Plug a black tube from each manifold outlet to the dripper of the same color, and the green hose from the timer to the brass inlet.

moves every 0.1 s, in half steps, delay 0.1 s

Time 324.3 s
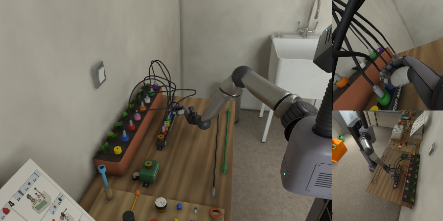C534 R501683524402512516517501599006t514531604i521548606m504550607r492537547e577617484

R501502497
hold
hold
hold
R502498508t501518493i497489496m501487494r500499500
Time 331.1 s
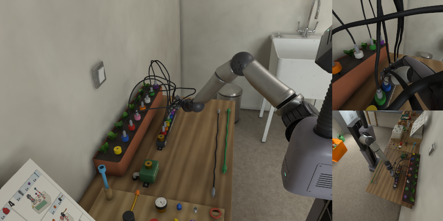C534 R500679524422561515517498599000t514534605i520540604m506548606r492536547e570598471

R501532497
R501524497
R500516500
hold
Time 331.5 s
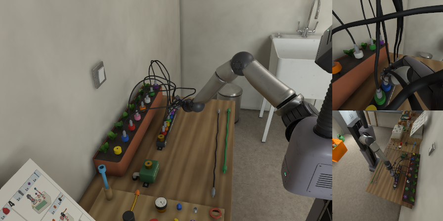C534 R500679523422561515517498599000t514534605i520540604m506548606r492536547e570597471

R498516501
hold
R499516498
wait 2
R499522498
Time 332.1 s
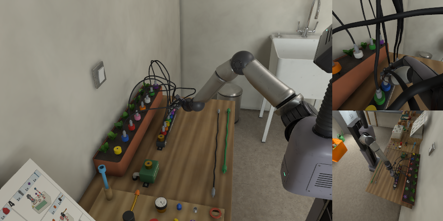C534 R500679523423562514517499599000t513534605i520540604m506548606r492536547e570597470

R496526498
R496532498
R496536498
R496536498
R493532497
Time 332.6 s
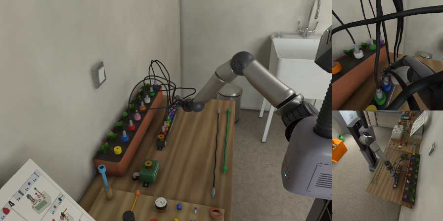C534 R500680523423562514517498599000t513534605i520540604m506548606r492536547e570598471

R496528498
R496528500
R498528501
R502528499
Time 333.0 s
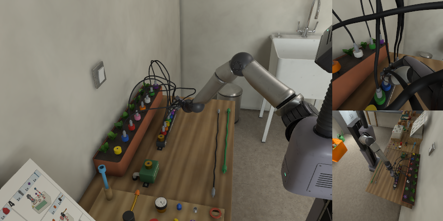C534 R500680524423562515517498599000t513535605i520540604m506548606r492536547e570598471

R502528496
R500526493
R499518494
R498510497
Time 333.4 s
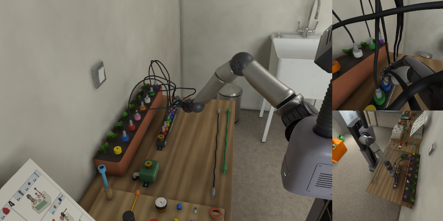C534 R500680524422561515517498598000t514535605i520540604m506548606r492536547e570598471

hold
R498510497
hold
hold
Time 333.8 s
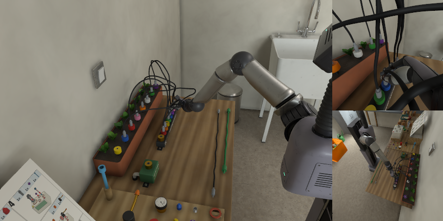C534 R500680524423562514517499599000t514535605i520540604m505548606r492536547e570597471

R502502508t501515494
R506494517t500509496i499500500m499493497r500499502
R509492518t499497499i500509501m500502498r500499504
R509492515t499490500i501515501m500508499r500497506
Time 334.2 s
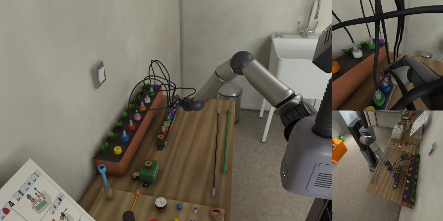C534 R500679525423563513517500599000t513532605i519542605m505547605r492535549e571597471

R516488507t499489500i500515501m500510500r500498506
R525482499t499492499i500509500m500507501r500499505
R545480494t499495499m500506501
R567484488t500499499i500503500m500502500
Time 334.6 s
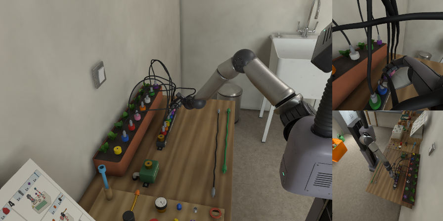C534 R504677526424563513517500599022t512521604i520556605m505556605r492533555e574594472

R594494478503504501500t500501500
R610500469506510499500i500500501m500499500
R606502467509514499500i500499500
R588502468509514499500t500501500
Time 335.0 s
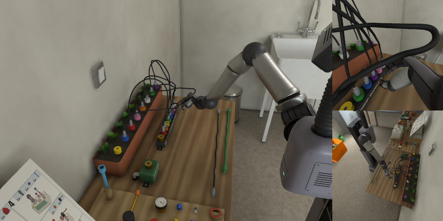C534 R521677522424563518521497598022t512522604i520557606m505556605r492533556e584589474

R555502479506510499500
R528502488
hold
hold
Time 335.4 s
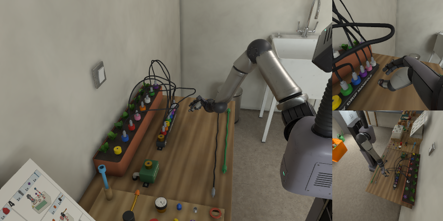C534 R528677520426563523525494597021t512522604i520556605m505556605r492533556e586587474

hold
R501500483501508509500
R504500465501518518500
R506500440499530529500
R509498425497540537500
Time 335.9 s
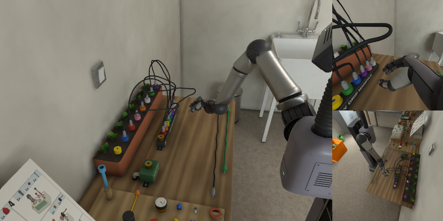C534 R528677517424558528531496595021t512522604i520556605m505556605r492533556e585588474

R509498413494548544500
R511498409492552545500
R512498407486552543500
R511498405483552541500
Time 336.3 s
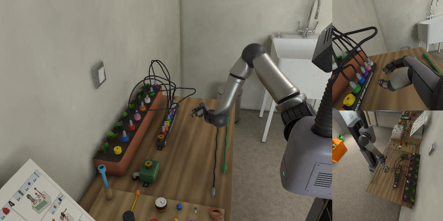C534 R529677504422541547555510583021t512522604i520556605m505556605r492533556e580594476

R510496401478552537500
R508496397473552533500
R508498393467552527500
R506498389461550524500
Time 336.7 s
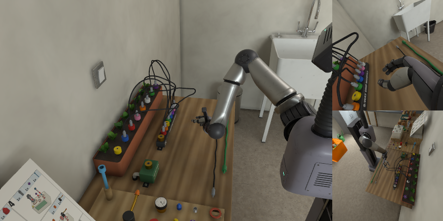C534 R531676488431532565573533561021t512522604i520556605m505556605r492533556e574598475

R505500385455546515500
R504502383451542508500
R505504380447538501500
R503504377446534495500
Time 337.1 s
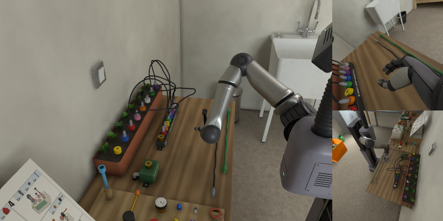C534 R533677470446544572581551529021t512522604i520556605m505556605r492533556e570600473

R501506378443526487500
R500508376442520481500
R499512377442516477500
R499512377442512474500
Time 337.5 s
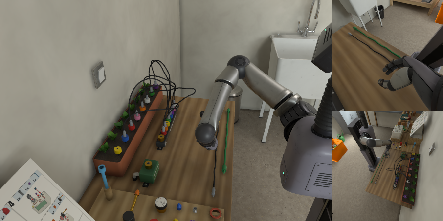C534 R534679449461569561587549500021t512522604i520556605m505556605r492533556e566602470

R497514378441510472500
R498514380443506471500
R498516380442504470500
R497518383444502468500
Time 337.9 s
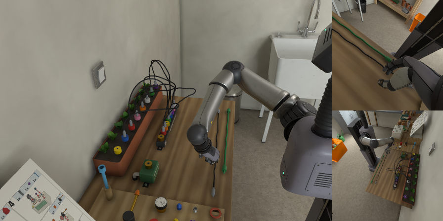C534 R534682429477590537593531481021t512522604i520556605m505556605r492533556e561608467

R499516389449502470500
R500514402454500474500
R499512421464500479500
R500508442472498484500
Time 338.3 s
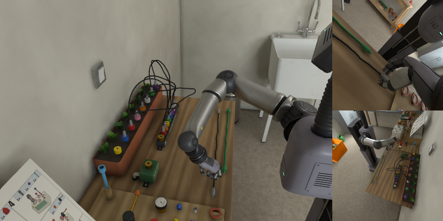C534 R534685410494599510596509475021t512522604i520556605m505556605r492533556e555615463

R500506465
R501502483
hold
hold
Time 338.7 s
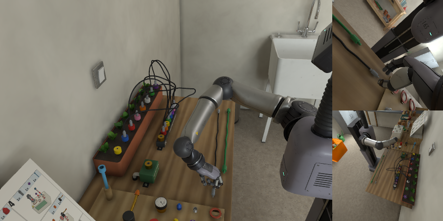C534 R534686404499600500597501475021t512522604i520556605m505556605r492533556e553618462

hold
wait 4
R508508505499498498500
R515518510497498499500
R523534514497496499500
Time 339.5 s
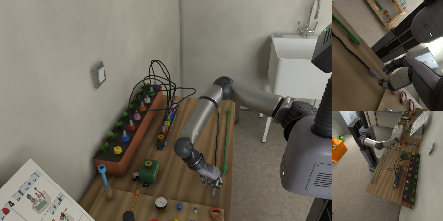C534 R535687405500600500597500476021t512522604i520556605m505556605r492533556e554618462

R526542517496496500500
R523548514
R515546510497496499500
R508538505
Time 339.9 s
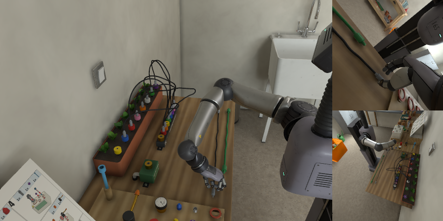C534 R539694407500600497597500477021t512522604i520556605m505556605r492533556e555622465

R504528500e497522499
R501516497
hold
hold
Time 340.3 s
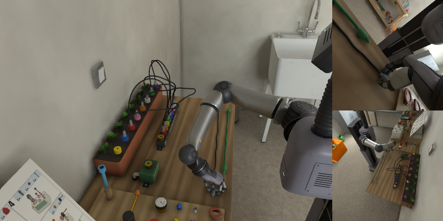C534 R539698408500600497598500478021t512522604i520556605m505556605r492533556e555624465

hold
Rt500504500i500496500m500495500
hold
Ri500495500m500495500
Rt500503500i500494500m500495500
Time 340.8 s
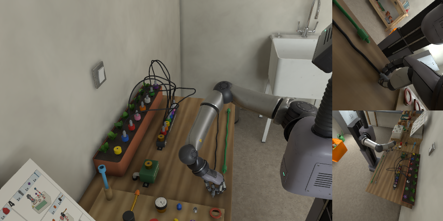C534 R539697407500600497598499478015t513525604i520555606m505552605r492533556e555624465

Rt500503500i500494500m500495500
Rt500503501i500493500m500495500
Rt500499500i500492499m500500499
Ri499491499m500501499
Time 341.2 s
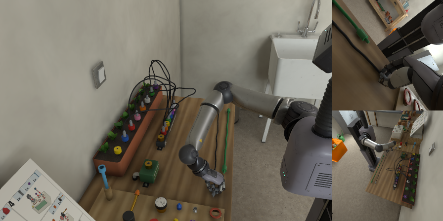C534 R539697407500600497598499478011t513526605i521550606m505548606r492533556e555624465

Rt500506499i499497499m500496499
Rt501516496i498495498m500492498r500500498
Rt502523492i498491496m499489496
R499504498t503523491i498490496m499488494r500500497
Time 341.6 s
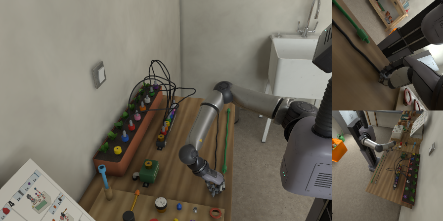C534 R539697408500600497598499478007t513528605i520547606m505548606r492533555e555624465

Ri498488495m499487494
Rr500500498
Rr500500498
hold
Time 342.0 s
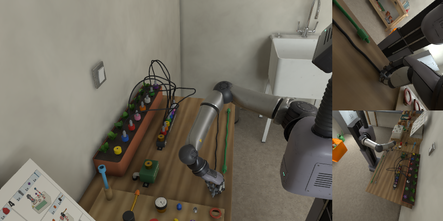C534 R539697407500600497598500478006t513529605i521546606m504548606r492533552e555624465

R497492499r500500498
R495472499501502502500
R484440500506504506500t502523491r500500498
R472404500511506514500
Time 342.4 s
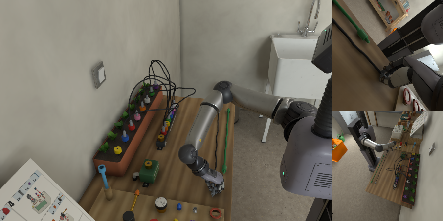C534 R538695408499600497598500478006t513528605i521546606m504548606r492533550e555622465

R457388502520506525500
R445392502529506536500r500501499
R435406504537504543500
R429420503542502547500
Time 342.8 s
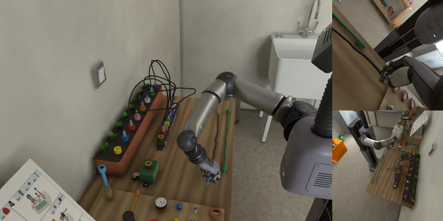C534 R531678409485598509595517476006t513528605i521546606m504548606r492534548e556609462

R426430505546500549500
R424440506549496550500r500501499
R422446510550494549500
R420452511552492548500
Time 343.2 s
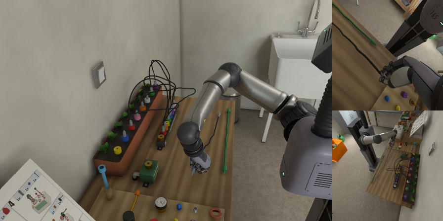C534 R517667411459585534586548485006t513528605i521546606m504548606r492535548e555598452

R418456512551488546500
R415462514554484543500
R413466518554482540500
R409470520555480537500
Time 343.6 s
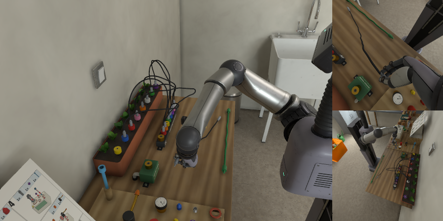C534 R502659414437558552571570508006t513528605i521546606m504547606r492535547e554593440

R407474521556478534500
R407478523558474530500
R407482528559472528500
R409486531558468523500
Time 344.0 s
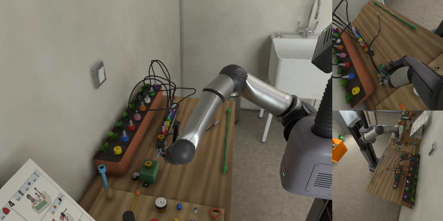C534 R486654418422527557554574540006t513528605i521546606m504547606r492535547e551594428

R409488536558466519500
R412492539558464514500
R415496544559462509500
R419500551558460503500
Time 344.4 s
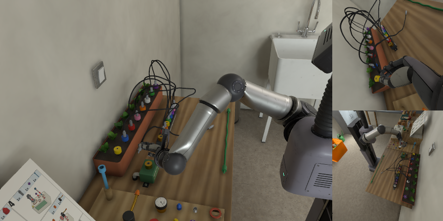C534 R471651424411500545536560571006t513528605i521546606m504547606r492535547e548599423

R423504558556458497500
R427510565555456490500
R433518571553456484500
R435524574551458481500
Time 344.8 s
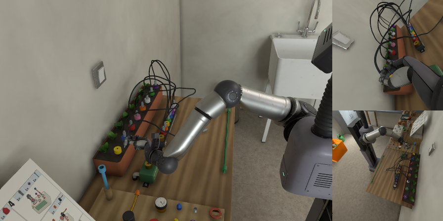C534 R457651433403491521517533593006t513528605i521546606m504547606r492535547e546603424

R443532572550464479500
R452542564545472482500
R464546549538482486500
R477544535530492491500
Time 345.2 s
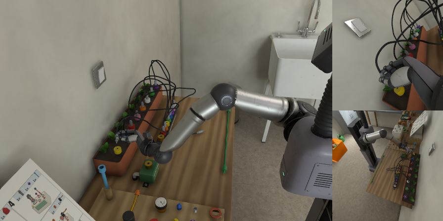C534 R447656443400498500500505600006t513528605i521546606m504547606r492535547e544610428

R487532522520498495500
R496518509511500498500
hold
hold
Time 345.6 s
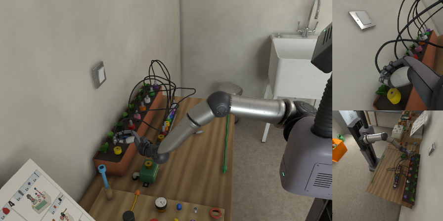C534 R445662447400501497497494600006t513528605i521546606m504547606r492535547e543615429

hold
hold
hold
hold
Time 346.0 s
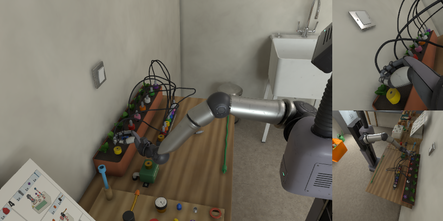C534 R445662447400501498497493600006t513528605i521546606m504547606r492535547e543615429

R502498499
hold
hold
hold
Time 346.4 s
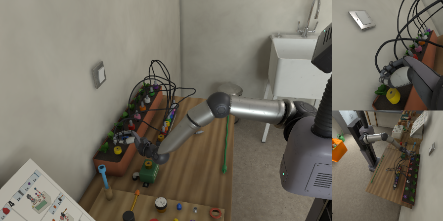C534 R445662447400501498497494600006t513528605i521546606m504547606r492535547e543615429

R504498491501498495500
R509500483503496489500
R512500477503494486500
R512502477502496485500
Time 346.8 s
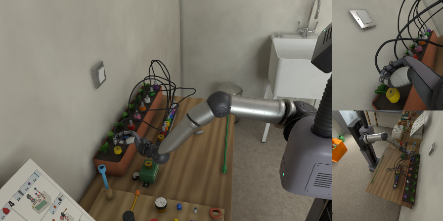C534 R445662446400505496496493600006t513528605i521546606m504547606r492535547e543613428

R509502483
R505504490501498495500
R501506495
R501508497
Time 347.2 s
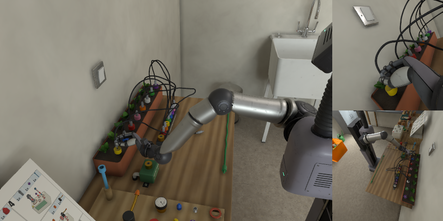C534 R446663443401510495494492600006t513528605i521546606m504547606r492535547e543611427

R501510497
R501512497
R501514497
R500516496
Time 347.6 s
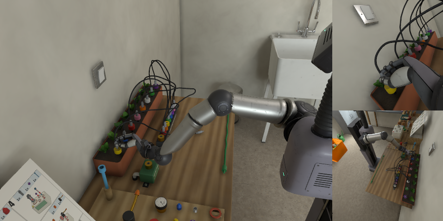C534 R446664443401510494494492599006t513529605i521546606m504548606r492535547e543613427

R500516496
hold
hold
hold
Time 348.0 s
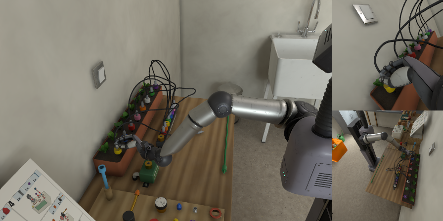C534 R446665443401510495494492599006t514529605i522546606m504548606r492535547e543614427

R501514495
R501518495
R500524493
R500528493
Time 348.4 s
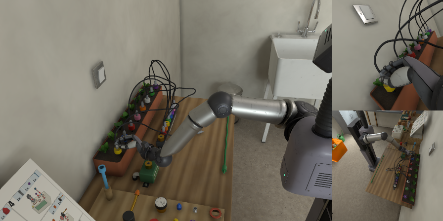C534 R447666443401509495494492599005t514529605i522547606m504548606r492535547e543615427

R499530491
R499534491
hold
hold
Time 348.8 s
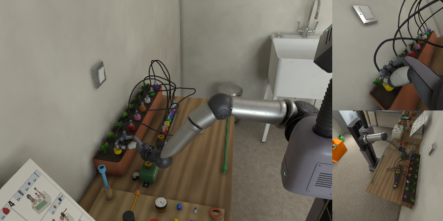C534 R447667443400508495494491599005t516531604i523549606m504550607r492535547e542616427

R499520494
R498512497
R499504498
R499500498
